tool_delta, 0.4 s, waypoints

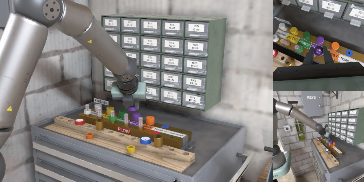R -16 387 1140, 9 75 66, 99 -1 -13, 26. Camera 493, 0 28 96, 100 0 0

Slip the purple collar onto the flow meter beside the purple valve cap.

R491480504505501496497
